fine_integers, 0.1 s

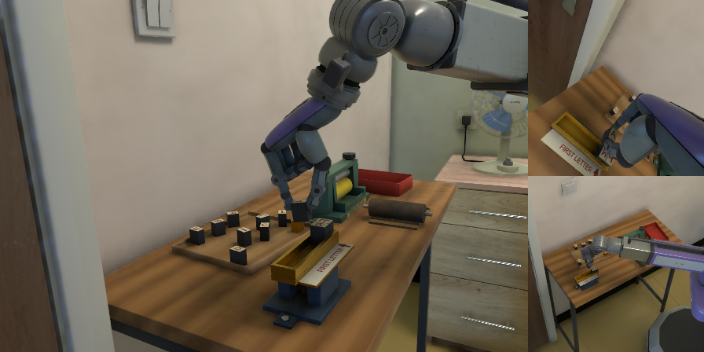R 700 -7 121, -10 11 -99, 67 -73 -14, 1, tips 15 31 121, 16 63 122, 7 32 71, -8 28 65, -17 31 57. Base. Camera 915 475 285, -32 -92 -24, -94 34 -4
69992,-691,12149,-27986,-10952,801,113,1520,3115,12141,1594,6260,12231,666,3195,7091,-795,2812,6540,-1685,3109,5682,0,0,0

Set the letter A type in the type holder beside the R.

69153,984,10868,-28042,-10234,895,0,1624,4145,11820,1756,5344,12030,665,3289,7018,-797,2908,6349,-1647,3119,5737,-5,-17,4
